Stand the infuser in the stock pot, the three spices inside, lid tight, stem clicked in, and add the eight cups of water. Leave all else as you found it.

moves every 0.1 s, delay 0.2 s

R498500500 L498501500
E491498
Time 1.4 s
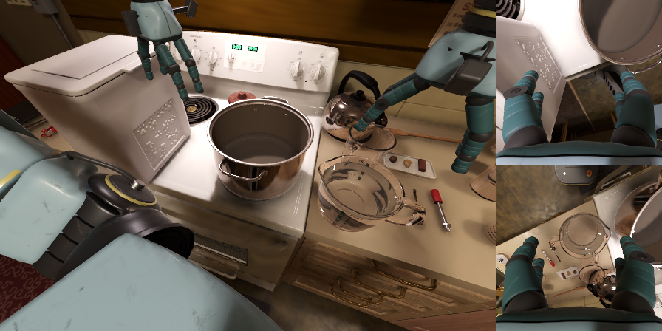C548 R558547308500600500427500568112t519434631i519566631m481566631r481434631e576507236 L457547355500600500573500432112t519566631i519434631m481434631r481566631e408509300 E542549

E469494
E438489
E404483
E377478
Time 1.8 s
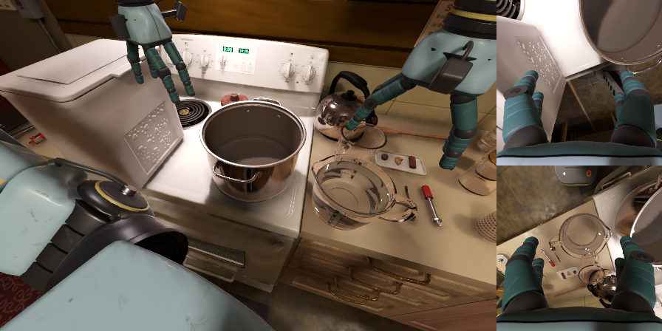C547 R550547313500600500420500560112t519434631i519566631m481566631r481434631e575508244 L445548350500600500580500440112t519566631i519434631m481434631r481566631e401509289 E536547

E359474
E355474
E363475
E383479
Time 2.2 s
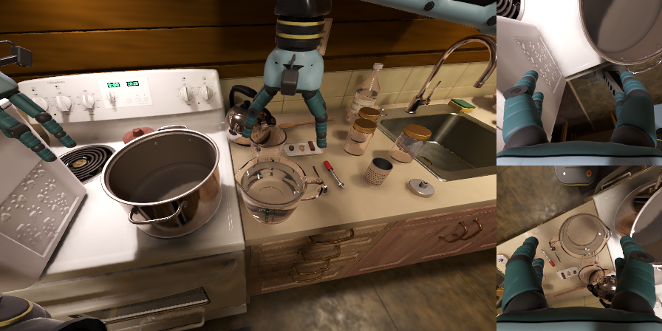C541 R499549328500600500400500508112t519434631i519566631m481566631r481434631e556510282 L390549303500600500600500492112t519566631i519434631m481434631r481566631e385511229 E504542

E413484
E448491
hold
hold
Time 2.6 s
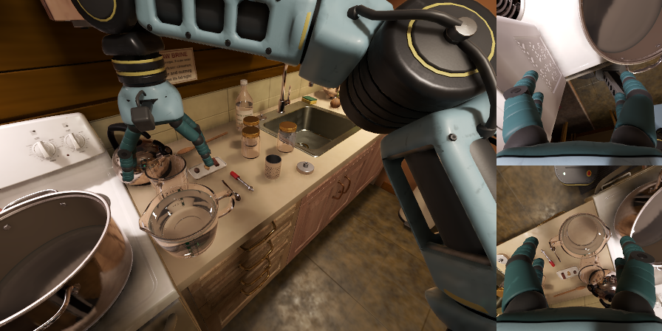C537 R458551319500600500406500466112t519434631i519566631m481566631r481434631e529511301 L369551251500600500594500534112t519566631i519434631m481434631r481566631e396512181 E480537

hold
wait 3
R499500499 L499500498
R499495499e505495502 L499496498e501493501
R499488499e505487502 L499488498e501485501
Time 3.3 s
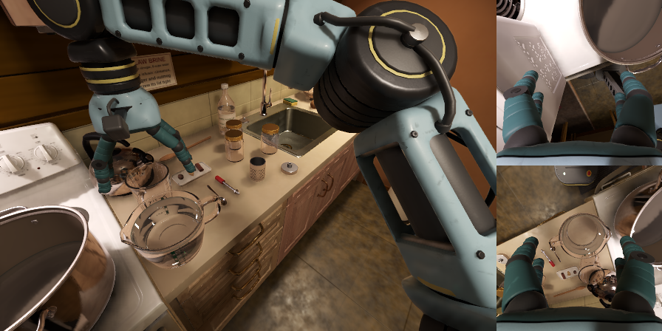C537 R455551318500600500407500463112t519434631i519566631m481566631r481434631e527511302 L369551247500600500593500537112t519566631i519434631m481434631r481566631e397512178 E478537

R499478498e505479502 L499479498e501477501
R499471498e504474501 L499471498e502472502
R499469498e504473501 L500470498e502471502
R499471499e504473501 L499472499e502471502
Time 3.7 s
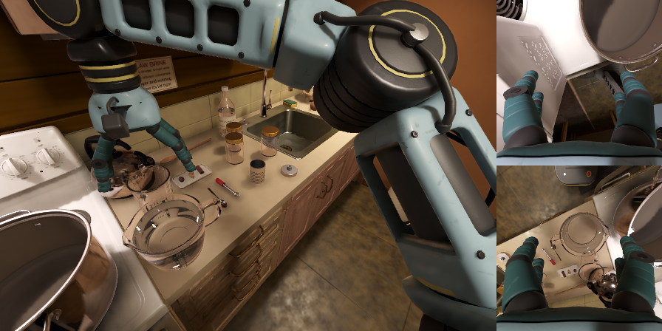C537 R455550317500600500407500463112t519434631i519566631m481566631r481434631e527511302 L369550247500600500593500537112t519566631i519434631m481434631r481566631e397512178 E478537

R498473499e505474502 L499475499e502472501
R498474499e505474502 L499475499e501472501
R499475499e505473502 L499475498e502472500
R499478499e507474503 L499479498e501473500
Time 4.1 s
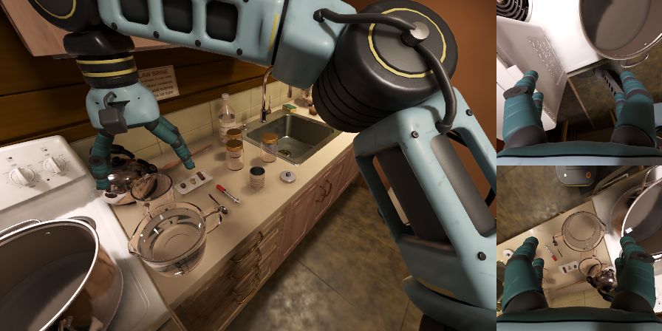C537 R455549317500600500407500463112t519434631i519566631m481566631r481434631e526511302 L369549247500600500593500537112t519566631i519434631m481434631r481566631e397512179 E478537

R499485498e507478504 L499486498e501477499
hold
hold
R499500499
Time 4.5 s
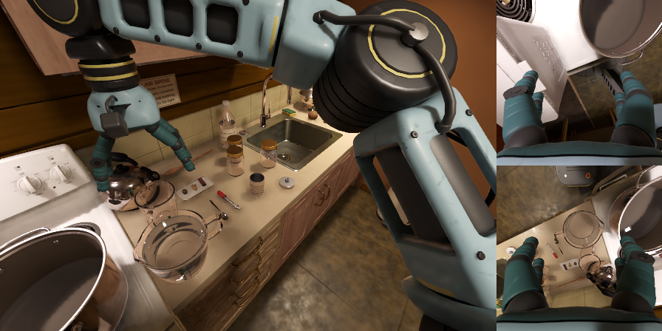C537 R455551317500600500407500463112t519434631i519566631m481566631r481434631e527511302 L368551247500600500593500537112t519566631i519434631m481434631r481566631e397513178 E478537

hold
hold
hold
E510503
E534513
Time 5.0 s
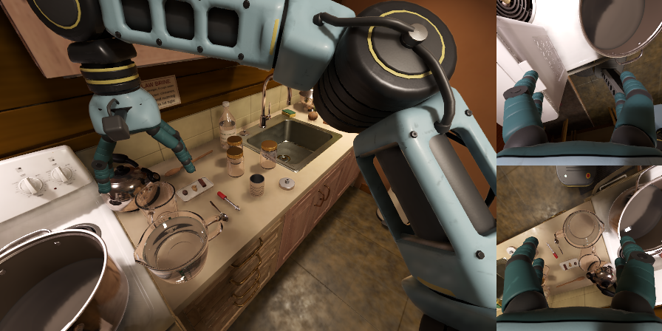C537 R455551318500600500407500463112t519434631i519566631m481566631r481434631e527511302 L368551247500600500593500537112t519566631i519434631m481434631r481566631e397512178 E478537

E567526
E599540
E622549
E630552
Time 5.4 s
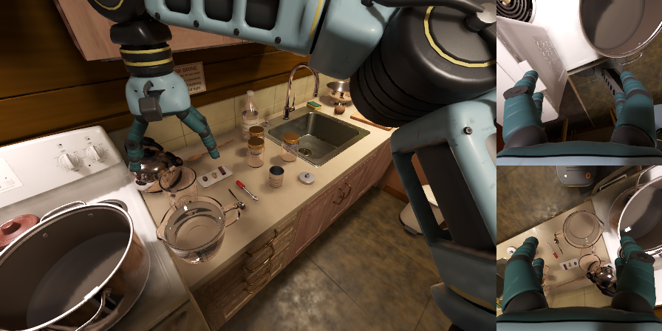C543 R482549327500600500400500491112t519434631i519566631m481566631r481434631e546509292 L379549285500600500600500508112t519566631i519434631m481434631r481566631e387510210 E495544

E621548
E597538
E561524
hold
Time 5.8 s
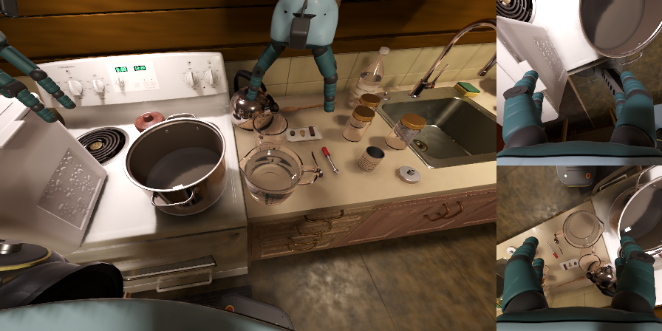C553 R526545326500600500407500536112t519434631i519566631m481566631r481434631e568506266 L415546333500600500593500464112t519566631i519434631m481434631r481566631e389507263 E521554

hold
hold
hold
hold
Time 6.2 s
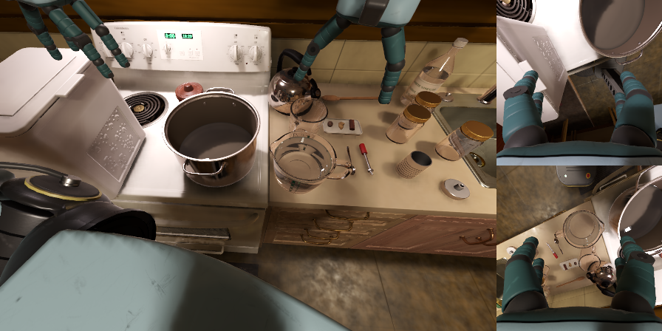C556 R536545323500600500411500546112t519434631i519566631m481566631r481434631e571505259 L426545342500600500589500454112t519566631i519434631m481434631r481566631e393506275 E527556

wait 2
B502497500
B505491500
B509483501
B513475501
B516468501
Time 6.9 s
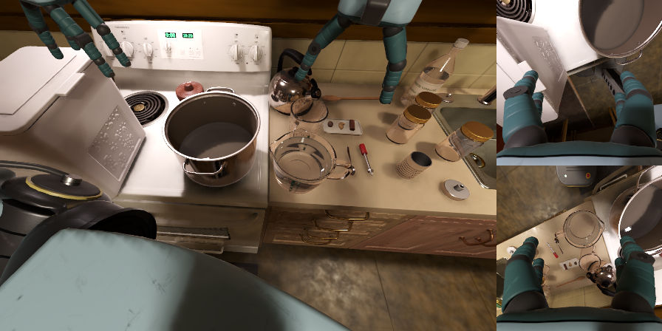C556 R536545323500600500411500546112t519434631i519566631m481566631r481434631e573505259 L426545342500600500589500454112t519566631i519434631m481434631r481566631e394506275 E527556

B520462501
B523457501
B526452501
B528447501
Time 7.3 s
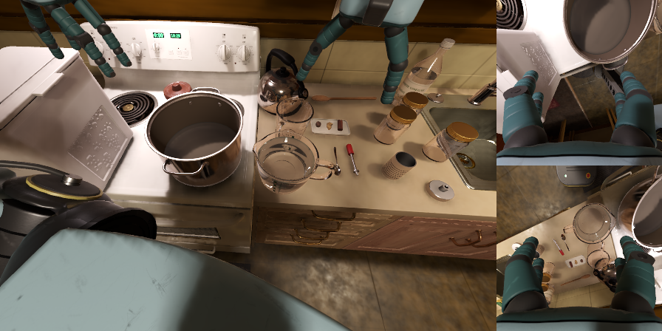C556 R536545323500600500411500546112t519434631i519566631m481566631r481434631e575505260 L426545342499600500589500454112t519566631i519434631m481434631r481566631e396506276 E527556

B530444502
B531441502
B532438502
B533437502
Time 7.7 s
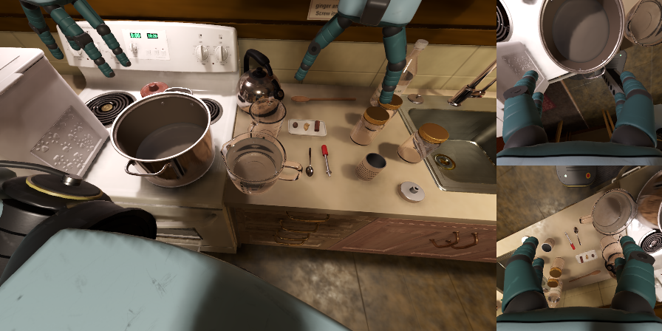C556 R536545323500600500411500546112t519434631i519566631m481566631r481434631e576505259 L426545342500600500589500454112t519566631i519434631m481434631r481566631e397506275 E527556

B533437502
B533437502
B533438502
B532441502
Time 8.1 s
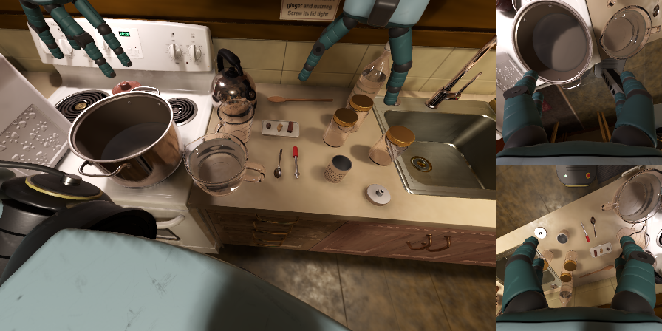C556 R538544322500600500411500546112t519434631i519566631m481566631r481434631e576505257 L428545341500600500589500454112t519566631i519434631m481434631r481566631e395505274 E527556

B530444502
B528447502
B525452502
B522457501
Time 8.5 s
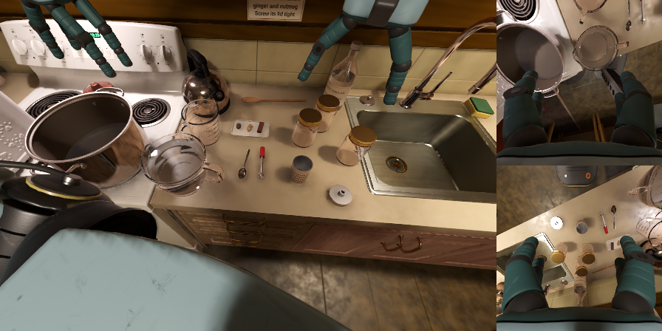C556 R537545322500600500411500546112t519434631i519566631m481566631r481434631e575505257 L427545341500600500589500454112t519566631i519434631m481434631r481566631e395506273 E527556

B520463501
B517469501
B513476501
B509483500
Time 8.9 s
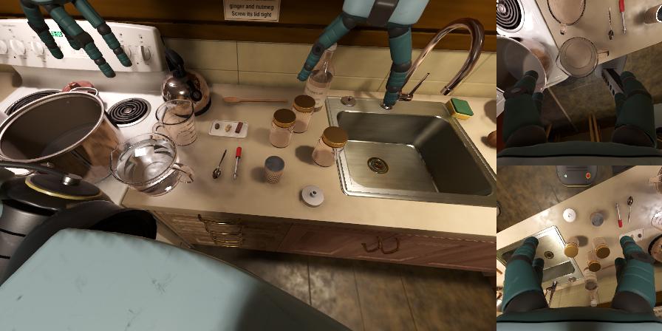C556 R537544322500600500411500546112t519434631i519566631m481566631r481434631e576505258 L427545341499600500589501454112t519566631i519434631m481434631r481566631e396506274 E527556

B505490500
hold
hold
hold
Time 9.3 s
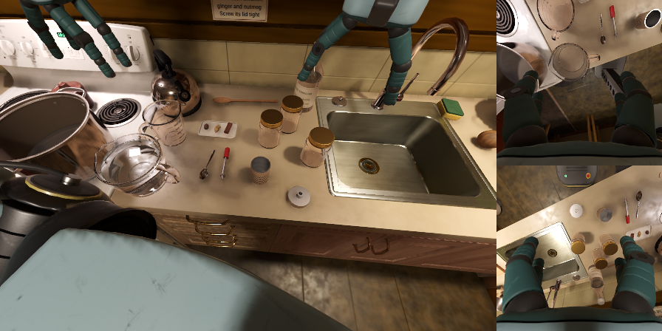C556 R537545322500600500411500546112t519434631i519566631m481566631r481434631e574504257 L427545341499600500589500454112t519566631i519434631m481434631r481566631e394506273 E527556

hold
hold
hold
hold
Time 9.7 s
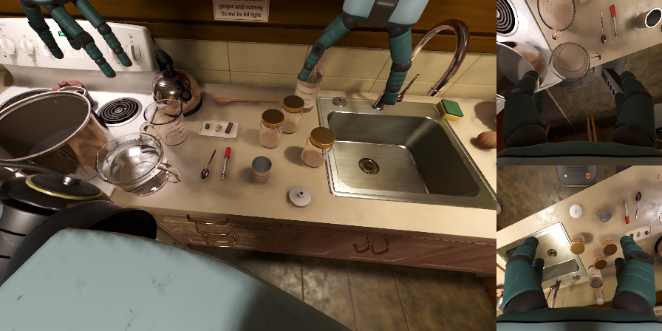C556 R537545323500600500411500546112t519434631i519566631m481566631r481434631e576505257 L427545341500600500589500454112t519566631i519434631m481434631r481566631e396505273 E527556

hold
hold
hold
hold
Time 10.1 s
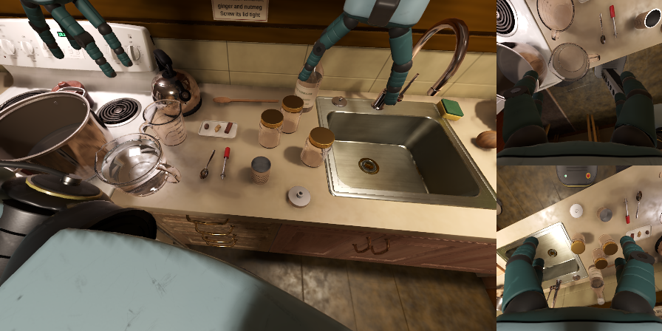C556 R537545322500600500411500546112t519434631i519566631m481566631r481434631e575505257 L427545341500600500589500454112t519566631i519434631m481434631r481566631e395506273 E527556

hold
hold
hold
hold
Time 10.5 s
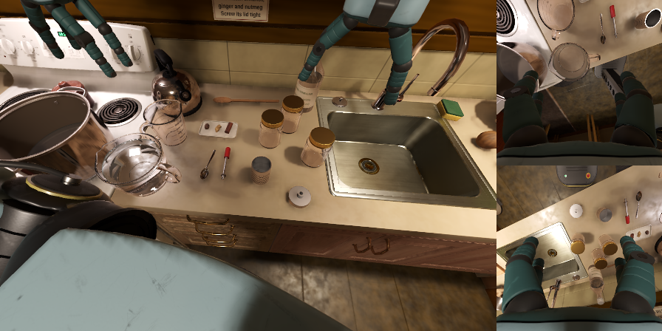C556 R537545322500600500411500546112t519434631i519566631m481566631r481434631e575505257 L427545341500600500589500454112t519566631i519434631m481434631r481566631e395505273 E527556

hold
hold
hold
hold
hold
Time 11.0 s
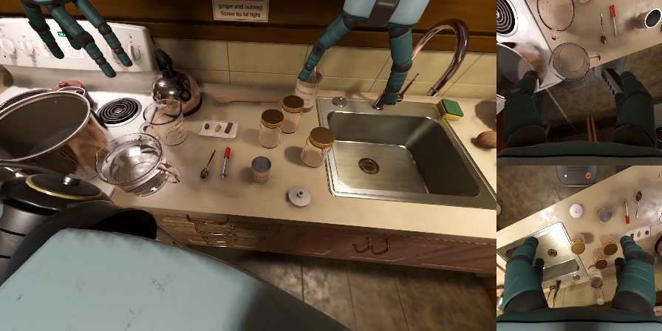C556 R537545322500600500411500546112t519434631i519566631m481566631r481434631e575505257 L427545341500600500589500454112t519566631i519434631m481434631r481566631e395505273 E527556

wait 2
R505505503504507508500 L505508504500496493500t500490500i500510500m500510500r500490500
R511510509508515517500 L511517511499491486500t500488500i500512500m500512500r500488500
R516515513511521524500 L519530521497483476500t500489500i500511500m500511500r500488500
R518516514512524528500e550517478 L526538528495477469500t500489500i500511500m500511500r500489500
R517517513513527533500e553522472 L531546532493472464500t500489499i500511500m500511500r500489500
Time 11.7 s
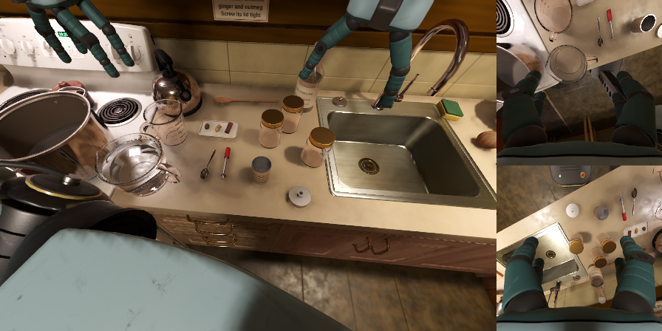C556 R539547325489599506417488554112t519434631i519566631m481566631r481434631e584507255 L430549344509600499591491460097t519556631i519443632m481443632r481557631e393509276 E527556

R516516512513530538500e555528466 L533550534492468462500t500489495i500511497m500511497r500489496
R515514510513531542500e555536462 L535551535492464463500t500488488i500511491m500511491r500489491
R516511508512530544500e551541460 L537551535493461464500t500484482i500514485m500514485r500486484
R516510506513528546500e546546458 L539550536495459467500t500486485i500515483m500515483r500485484
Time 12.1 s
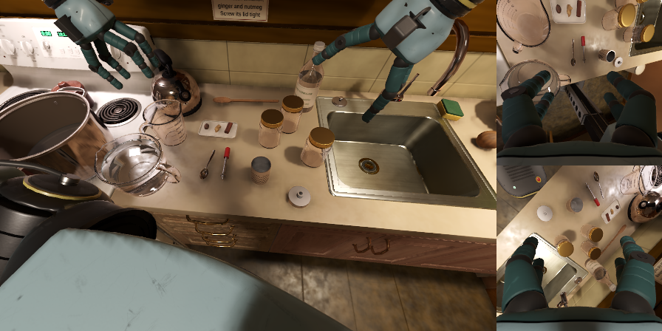C556 R543552330459586529449452571112t519434631i519566631m481566631r481434631e602515244 L440564355548588500587452492072t519543629i519455630m481455630r481545630e388521282 E527556

R516511506515527546500e539550460 L539550537496457469500t500490489i500513486m500513486r500488486
R517514506517526544500e531553464 L537548536497455471500t500491494i500509490m500509490r500491490
R517517506518525540500 L534548534498454473500t500498497i500508494m500508494r500492494
R517519505516523533500 L531547529497453475500t500497499i500502498m500502498r500497498
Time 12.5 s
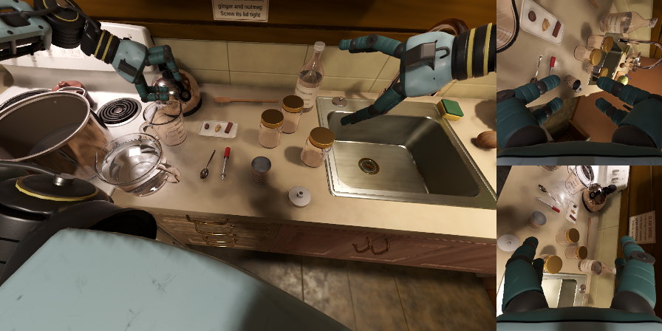C556 R548556335435545561512427567112t519434631i519566631m481566631r481434631e615531231 L455583370574561528551422535037t519526610i519473612m481473612r481528612e385529287 E527556

R516519503513521528500 L528546524496453476500t500498500i500503499m500503499r500496499
R514517500508519525500 L526544519494452476500t500497499i500501499m500501499r500498499
R513514497504517524500 L524542517492452477500t500495497i500506496m500506496r500493496
R513510494501515526500 L521539516489452479500t500498499i500503498m500503498r500497499
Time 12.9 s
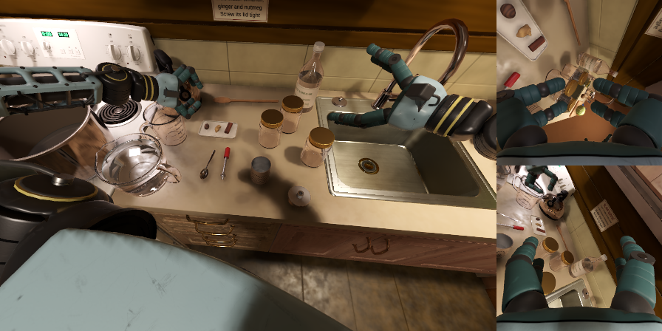C556 R553561337442514580549428549112t519434631i519566631m481566631r481434631e619548224 L464596380567545559509416553030t519523609i519476610m481476610r481523609e385541293 E527556

R515507492498513530500 L517538515486452481500t500501501i500501501m500501501r500500501
R516504489496512534500 L514536514481453486500i500499502m500499502r500502502
R518501487494511538500 L512535513475455490500
R518499485492509541500 L512533510468458495500
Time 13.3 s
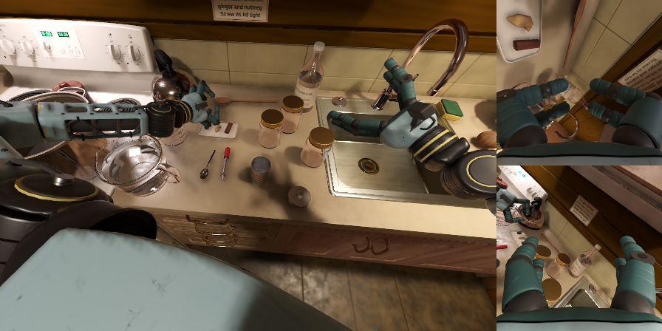C556 R559564335457496590580452537112t519434631i519566631m481566631r481434631e619561218 L471610387533543584453430554026t519521609i519479609m481479609r481521609e392559304 E527556

R519499484492507544500 L513531508462462498500e554537538
R520499484491504545500e492528476 L514525506458467499500
R520501483491503546500e491526475 L514520506457471497500
R521502482491501545500e491522474 L512516506458474494500
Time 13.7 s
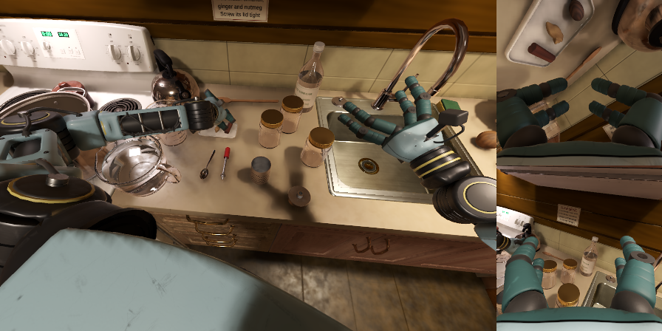C556 R564564331468488594595494531112t519434631i519566631m481566631r481434631e617570210 L473621391502569573428450549027t519522609i519478609m481478609r481521609e408572316 E527556

R521504482492500543500e491518473 L509514506461477492500
R522506481493498537500e490516472 L507513505467480491500
R523508481494497530500e487517470 L505512503472482490500
R525510478494495518500e480525466 L504512500477484490500
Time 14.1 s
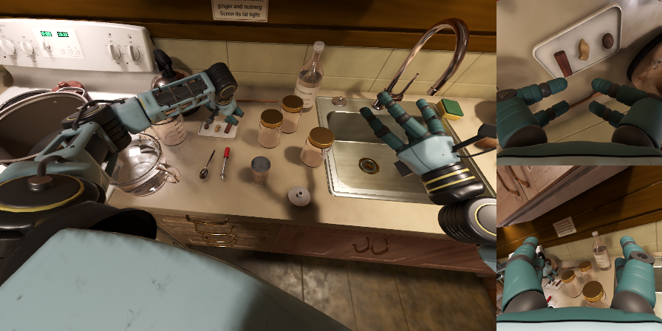C556 R573565324477483596582549528112t519434631i519566631m481566631r481434631e614576201 L476628393492596527411481541027t519522609i519478609m481478609r481521609e426575325 E527556

R526512475495493506500e469537465 L503510498481486491500
R529516470496492490500e461543466 L502507497488491494500
R532520465497491477500e462537470 L500503498
R532526459496489465500e471521473
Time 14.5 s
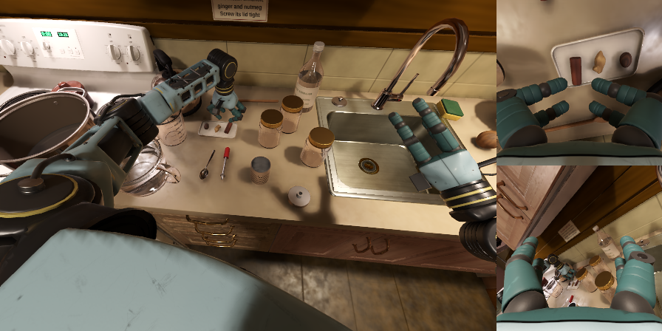C556 R579567318473485595572562530112t519434631i519566631m481566631r481434631e606586189 L478632393499600503404498529027t519522609i519478609m481478609r481521609e436575327 E527556

R530530455495487457500e484504476 L499500499
R529537455492486453500e496488477
R528544458488488455500
R528552465483495463500
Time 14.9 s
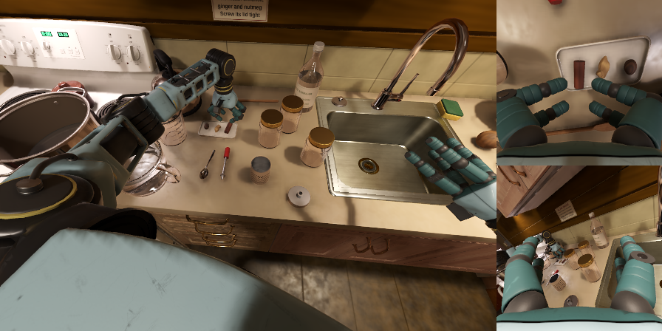C556 R591579303458508590588526539112t519434631i519566631m481566631r481434631e598590180 L478632393500600500404500526027t519522609i519478609m481478609r481521609e437575328 E527556

R526556473481502472500
R520550482483508482500
R514539488487510490500
R507522494
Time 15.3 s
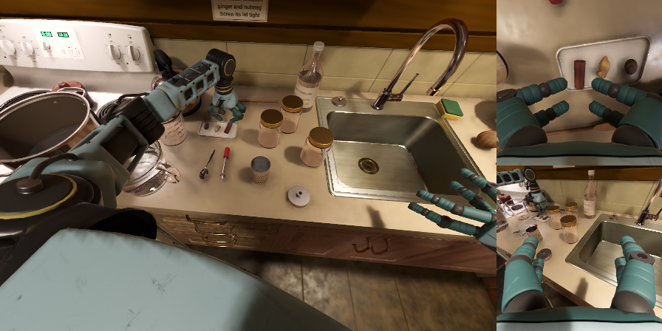C556 R600597293465540585593501537112t519434631i519566631m481566631r481434631e598583173 L478632393500600501404500526027t519522609i519478609m481478609r481521609e437575328 E527556

R503510497
hold
hold
hold
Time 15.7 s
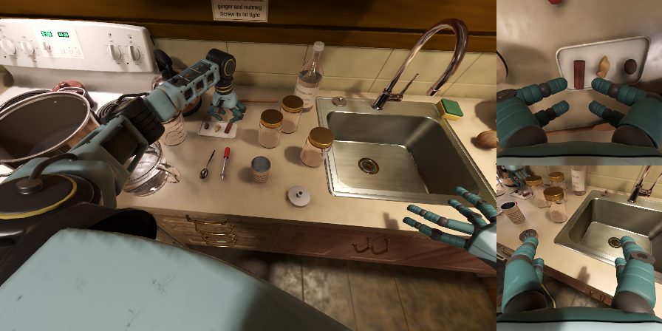C556 R602603292472546584595500531112t519434631i519566631m481566631r481434631e598581171 L478632393500600501404500526027t519522609i519478609m481478609r481521609e437575328 E527556

hold
hold
hold
R499499498500501500500 L498499498
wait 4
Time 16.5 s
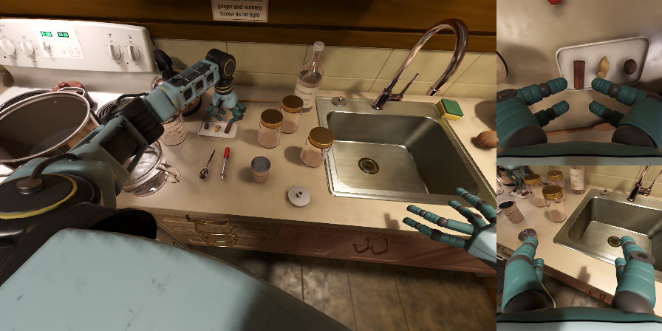C556 R602603291473547584595500530112t519434631i519566631m481566631r481434631e598581171 L478632392500600501404500527027t519522609i519478609m481478609r481521609e436575328 E527556

L500509499499500500500
L500519499
L500529499
L499532499
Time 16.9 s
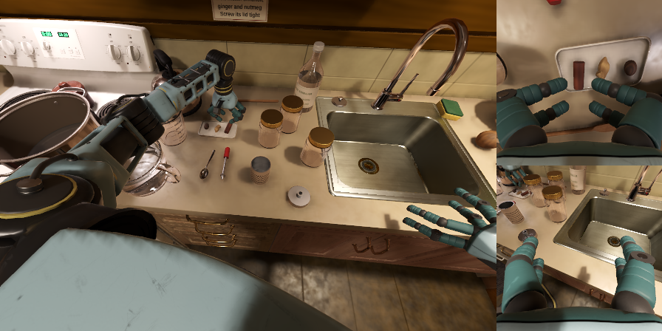C556 R602603291473547584595500530112t519434631i519566631m481566631r481434631e598581171 L478635392500600500404500527027t519522609i519478609m481478609r481521609e437576328 E527556

L499528499
L499522498t500495500i500505500m500505500r500496500
L499516498t500498499i500503499m500503499r500497499
L500513499t500496500i500504500m500504500r500496500
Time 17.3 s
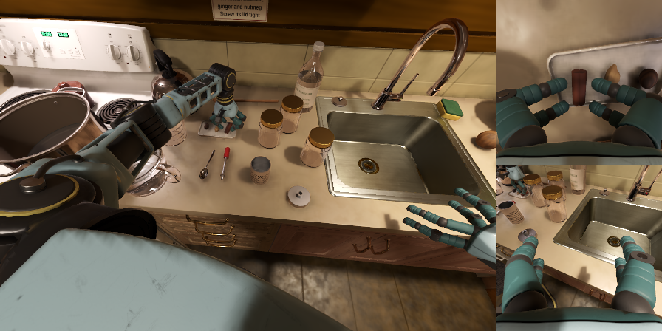C556 R602603291473547584595500530112t519434631i519566631m481566631r481434631e598581171 L478645392500600499404500527023t519520609i519480609m481480609r481520609e440578327 E527556

L499511499t500499499i500502499m500502499r500497499
R499500501 L499510499t500497499i500505498m500505498r500495498
Lt500496499i500506497m500506497r500494497
hold
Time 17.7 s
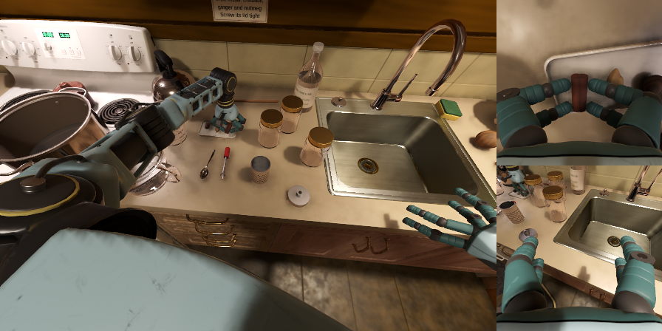C556 R602604292473546584595500530112t519434631i519566631m481566631r481434631e598581172 L478646393500600500404500527017t519517607i519483607m481483607r481516607e442579328 E527556

L499509500500500500500
hold
hold
hold
